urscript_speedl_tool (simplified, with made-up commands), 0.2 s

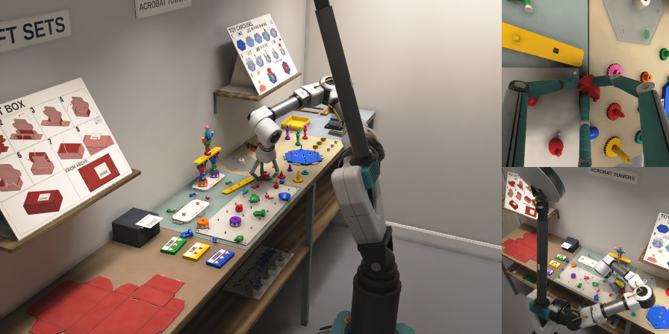R 51 986 2137, -6 86 50, 80 -25 54, 24, tips 0 -18 198, 16 9 200, -16 9 199. Camera 1002, 0 40 91, 100 0 0

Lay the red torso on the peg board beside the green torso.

speedl(in_tool([0.014, 0.006, -0.028, 0.00, 0.00, 0.00]), a=5)
rq_move(242)
set_thumb([0.000, 0.000, 0.000])
set_index([0.000, -0.005, -0.005])
set_middle([0.000, 0.000, 0.000])
